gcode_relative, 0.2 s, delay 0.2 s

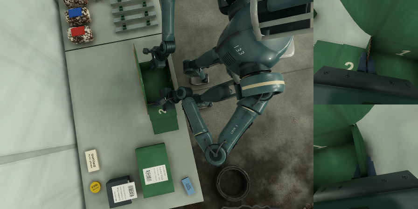R 467 -37 841, 41 4 -91, 9 -100 0, 9. L 475 194 859, 70 7 -71, 10 -100 0, 2. Base. Camera 480 336 1822, -2 -14 -99, -99 11 0

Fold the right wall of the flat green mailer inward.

T1 G91 G1 X0.0 Y0.0 Z0.0 A0.0 B0.0 C0.0 S5.8
T2 G91 G1 X-2.0 Y0.6 Z6.8 A0.0 B0.0 C0.0 S26.1
